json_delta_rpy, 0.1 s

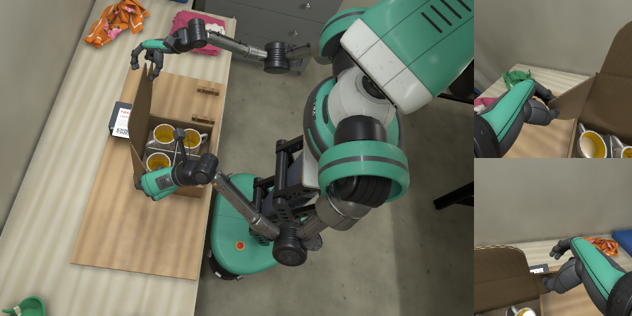R 587 -143 312, 24 44 -87, 87 -49 0, 48, tips 15 16 124, 23 79 125, 6 80 124, -10 40 63, -21 39 56. L 508 182 271, 32 -38 -87, -77 -64 -1, 0, tips 16 -41 124, 24 -54 126, 6 -54 125, -10 -40 65, -21 -39 58. Base. Camera 394 569 1242, -12 -45 -88, -98 -11 19

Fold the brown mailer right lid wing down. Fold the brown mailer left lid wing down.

{"right": {"position": {"x": -2.4, "y": 0.4, "z": -0.4}, "grip": 0.25, "thumb": {"thumb_x": 0.3, "thumb_y": 0.9, "thumb_z": -0.3}, "index": {"index_x": -0.2, "index_y": -1.9, "index_z": -0.6}, "middle": {"middle_x": 0.0, "middle_y": -1.9, "middle_z": -0.3}}, "left": {"position": {"x": -7.9, "y": -12.3, "z": 0.0}, "rotation": {"roll": -0.1, "pitch": -0.4, "yaw": 5.8}, "ring": {"ring_x": 0.0, "ring_y": -0.5, "ring_z": -1.8}}}
